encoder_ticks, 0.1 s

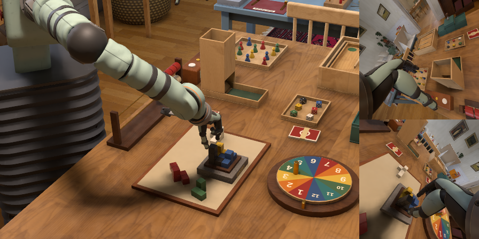R joints 33 96 -69 91 -35 24 95, 408 -502 124, 6 -4 -100, 83 56 3, 22, tips 13 15 105, 13 63 106, 5 37 59. L joints 65 10 -30 98 78 -149 111, 514 -3 336, 0 0 -100, -100 0 0, 81, tips 13 10 103, 18 -89 104, 3 -89 105. Torso joints 288. Base. Camera -13 -1770 1038, 21 82 -53, 96 -28 -5
2428,3139,1263,3084,1652,2324,3126,22,13,15,105,13,63,106,5,37,59,2782,2160,1704,3167,2934,357,3311,81,13,10,103,18,-89,104,3,-89,105,288,0,0,2048

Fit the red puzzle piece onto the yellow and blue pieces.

2360,3200,1272,3185,1744,2200,3179,23,13,14,105,13,63,105,5,37,62,2783,2161,1703,3163,2929,364,3306,81,13,10,103,18,-89,104,3,-89,105,288,0,0,2048
